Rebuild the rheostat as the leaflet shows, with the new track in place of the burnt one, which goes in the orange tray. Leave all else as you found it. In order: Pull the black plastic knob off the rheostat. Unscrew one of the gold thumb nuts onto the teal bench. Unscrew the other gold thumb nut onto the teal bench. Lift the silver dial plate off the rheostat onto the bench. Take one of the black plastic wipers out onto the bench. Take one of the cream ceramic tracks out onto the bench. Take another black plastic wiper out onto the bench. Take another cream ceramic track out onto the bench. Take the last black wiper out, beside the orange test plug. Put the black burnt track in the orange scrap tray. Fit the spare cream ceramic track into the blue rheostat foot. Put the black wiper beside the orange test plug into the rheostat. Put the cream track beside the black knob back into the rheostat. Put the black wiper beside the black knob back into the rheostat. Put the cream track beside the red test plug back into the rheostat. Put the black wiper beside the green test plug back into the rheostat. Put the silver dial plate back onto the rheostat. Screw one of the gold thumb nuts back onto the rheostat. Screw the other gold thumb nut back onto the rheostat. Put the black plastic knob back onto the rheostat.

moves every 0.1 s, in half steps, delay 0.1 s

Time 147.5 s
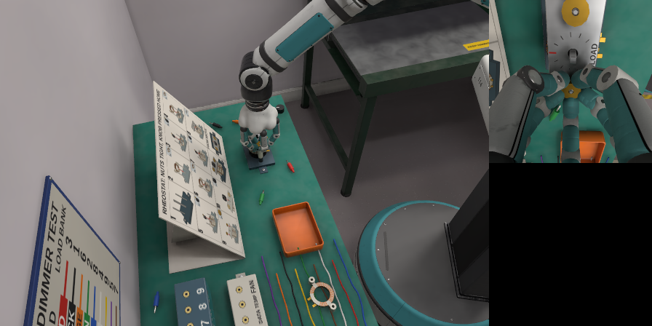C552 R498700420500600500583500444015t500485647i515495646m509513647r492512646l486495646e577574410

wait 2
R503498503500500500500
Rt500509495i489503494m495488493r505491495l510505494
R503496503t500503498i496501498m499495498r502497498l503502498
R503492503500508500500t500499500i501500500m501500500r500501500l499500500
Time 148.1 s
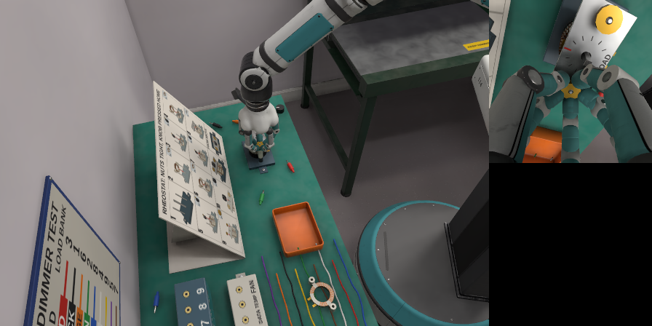C552 R498700420500600500595500468015t500485647i515495646m509513647r491512646l486495646e577574410

R503492503500546500500m501500500
R501494502498584501500i501500500m501501500r500500499
R503496500498600501500t500500499r499500499l500500499
R503498500500602500500t500497499i503499499m501503499r498501499l498499499
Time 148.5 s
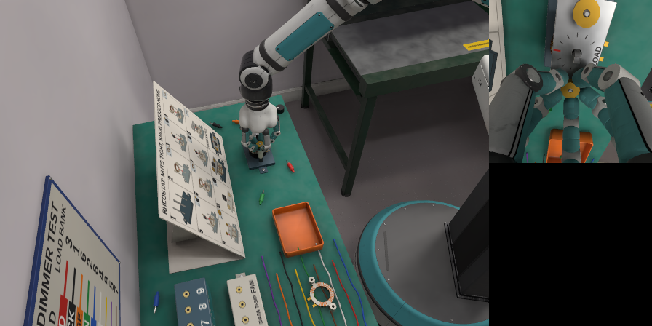C552 R498700420500600500579500439019t500483648i517494646m510514647r491515646l484495646e578573411

R501498502500602500500t500496499i503499499l497498499
R501498502500602500500t500497500i502499500m501502500
R501498502500602500500i501500501l499499501
R503498500500602500500m501500500r499501501l500500501
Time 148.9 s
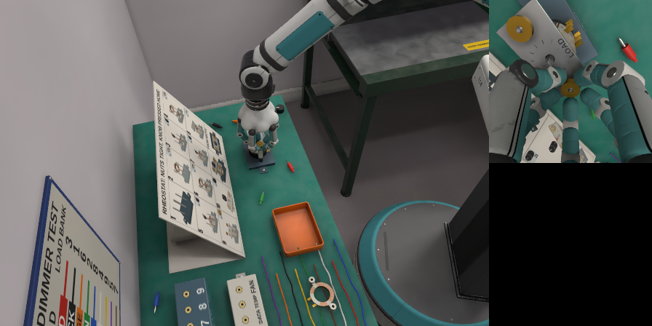C552 R498700420500600500514500401023t500479646i519494645m511516646r489515645l481493645e578573410

R503498500500604500500m501500500
R501498502498604501500t500501500l500501500
R503498503498602501500
R503498503500602500500
